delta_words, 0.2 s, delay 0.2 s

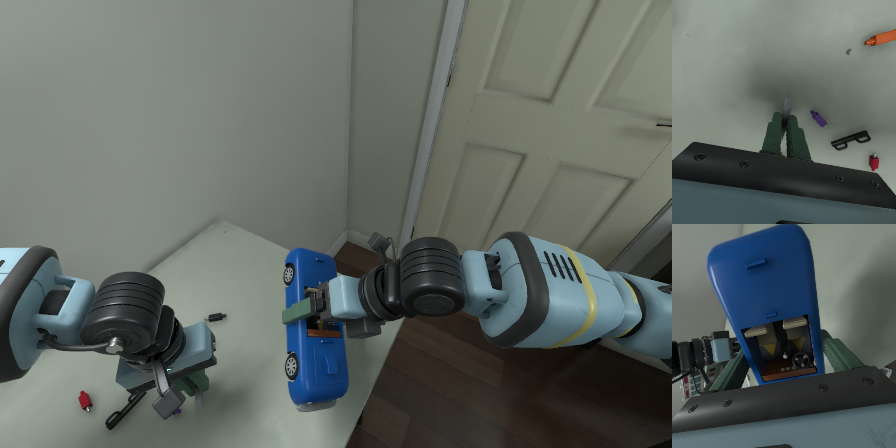R -32 426 251, -68 72 17, 73 62 29, 90. L -223 514 184, 8 100 -2, -93 7 -35, 9. Base. Head 0 42. Camera 574, 0 67 74, 100 0 0

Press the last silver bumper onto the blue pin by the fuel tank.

R left 12 up 1 near 27 tipaway 23 ccw 21 tipright 6 close 10 L right 15 up 109 away 33 tipnear 1 cw 20 tipright 20 close 9 B500500500
